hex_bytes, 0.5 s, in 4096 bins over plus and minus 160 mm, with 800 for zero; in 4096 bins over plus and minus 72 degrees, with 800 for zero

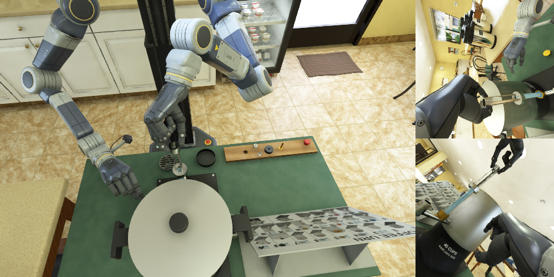R -219 622 242, 48 61 -63, 53 -77 -34, 30, tips 15 15 124, 15 78 125, 7 44 74, -10 40 66, -21 39 59. L -87 413 283, 27 81 -51, 88 1 48, 10, tips 15 -29 124, 15 -63 125, 7 -45 62, -10 -43 56, -22 -42 51. Base. Camera 807, -1 81 59, 100 2 0

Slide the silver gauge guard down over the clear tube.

800800800800800800AF88008008008008008008008008008008008008008008008187FF830800800800FFF800800800800800800800800800800800800800800800800800800
